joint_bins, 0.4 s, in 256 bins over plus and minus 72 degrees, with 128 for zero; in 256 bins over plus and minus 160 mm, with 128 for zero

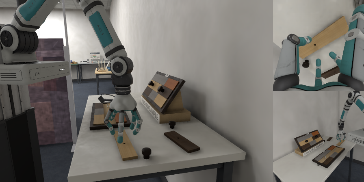R joints 8 43 110 0 27 -34, 544 -71 63, 0 0 -100, 90 44 0, 73, tips 0 -44 147, 111 -36 131, 26 36 147, -26 36 146, -113 -37 129. Torso joints 812. Base. Camera 723 -730 364, -18 96 -21, 98 18 -2

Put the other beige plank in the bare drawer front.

128 138 124 128 122 128 118 128 128 128 128 128 128 128 128 128 128 128 128 128 128 128 128 128 128 128
